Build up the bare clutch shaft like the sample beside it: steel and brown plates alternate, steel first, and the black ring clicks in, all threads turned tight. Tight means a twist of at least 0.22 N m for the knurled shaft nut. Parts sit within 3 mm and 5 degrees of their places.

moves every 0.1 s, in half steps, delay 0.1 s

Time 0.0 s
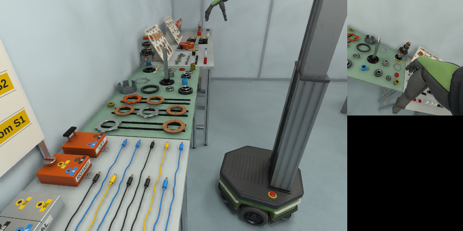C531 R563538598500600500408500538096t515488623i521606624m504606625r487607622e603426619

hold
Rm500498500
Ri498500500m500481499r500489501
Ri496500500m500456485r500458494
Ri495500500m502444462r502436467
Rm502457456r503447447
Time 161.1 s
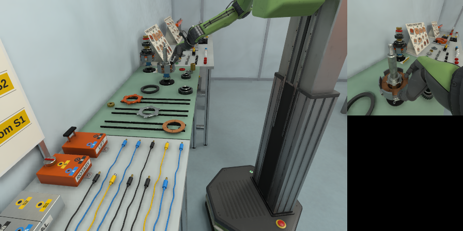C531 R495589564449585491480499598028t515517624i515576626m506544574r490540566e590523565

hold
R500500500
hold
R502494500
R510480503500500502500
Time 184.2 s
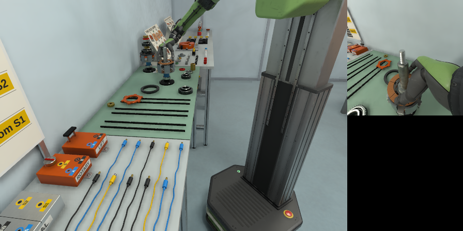C531 R482590568503583444400500494052t516502625i514592625m506545563r490543556e543509556

R500506498t500522500i503477501m500499505r500499504
Rt499501500i502499501m500497508r500499505
Rt499493500i501506500m500499507r500497507
Rt499492499i500507499m500500506r500498507
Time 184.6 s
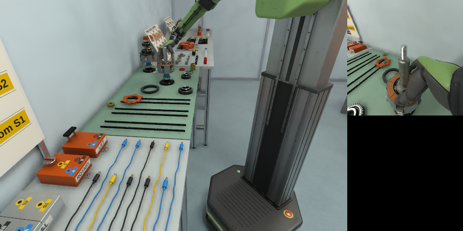C531 R482592568503584446400499494051t516502625i515592626m507544565r490542558e543510556

Ri500507499m500501505r500499505
Ri500502499
Rt500499500
Rt500501500
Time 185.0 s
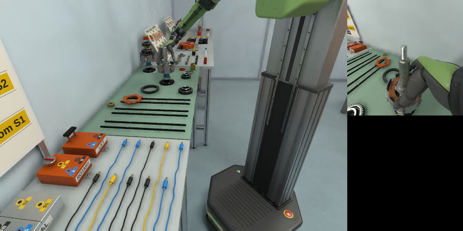C531 R482592568503584446400499494062t515494624i515599625m507544574r490540566e543510556

Rt500501500
hold
R500488506500498500500
R499470518500496500500
R498454536502498500500
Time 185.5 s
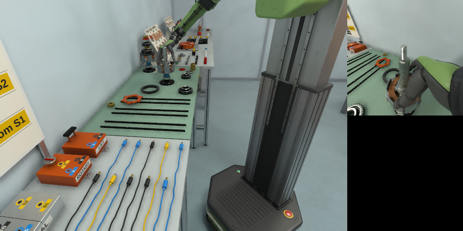C531 R482591568503584446400499493061t515495624i515599625m506544575r490540566e543510556

R497448554502506500500
R482448557504516498500t500502500i500498500
R457454547507524492500
R426468523509530489500
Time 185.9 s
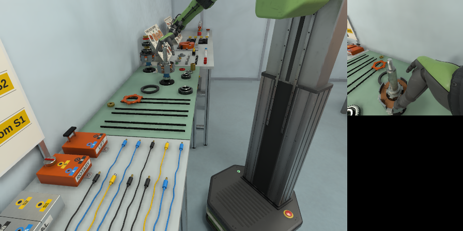C531 R481581578501585447400500497061t515495624i515598625m506544575r490540566e540507555

R406486496509532489500
R398504473509534493500
R400514459508536497500
R409522450508536501500
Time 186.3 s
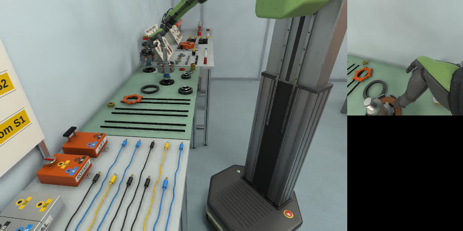C531 R463578579497588452402507519058t515497624i515597625m506544575r490540566e533500555

R420526443508536507500
R434528440507536510500
R446524438507536512500
R458520437505536514500
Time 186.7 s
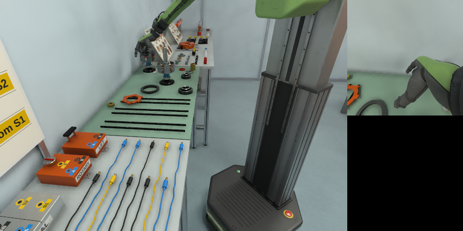C531 R446582568483589459410503544058t515497624i515597625m506544575r490540566e529496554

R470514438505536516500
R480510441505536516500
R486504439503536516500
R496500438501536516500
